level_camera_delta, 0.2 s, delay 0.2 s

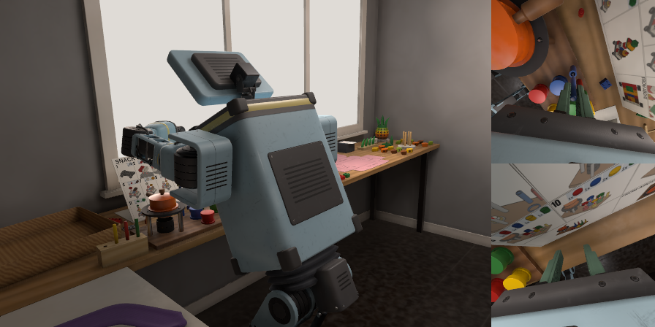R 18 483 1655, 0 100 0, 87 0 50, 40. L -298 416 1506, 1 100 0, -10 0 99, 11. Base. Camera 584, -1 22 97, 100 4 0

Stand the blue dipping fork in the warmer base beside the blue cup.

R500499500 L500536500500500500497 B500500500
